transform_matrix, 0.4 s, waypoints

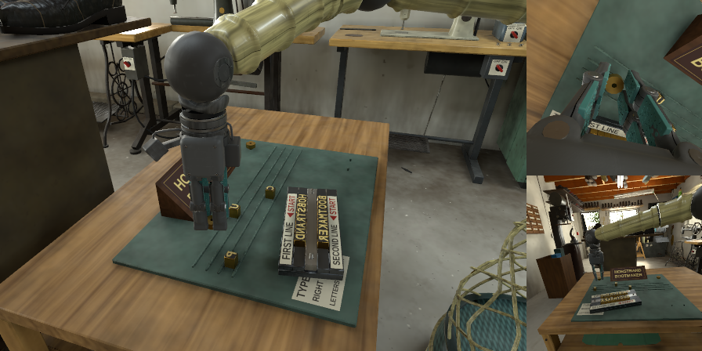R 784 293 88, 1 -1 -100, 23 -97 1, 23. Base. Camera 585 728 432, 22 -84 -50, -97 -25 0
matrix: 0.972 0.233 0.012 0.784 0.233 -0.973 -0.007 0.293 0.010 0.010 -1.000 0.088; gripper: 0.023
base: 0.000 0.000 0.000

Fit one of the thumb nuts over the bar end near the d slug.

matrix: 0.594 0.805 0.002 0.665 0.805 -0.594 -0.006 0.296 -0.004 0.006 -1.000 0.086; gripper: 0.021
base: 0.000 0.000 -0.001
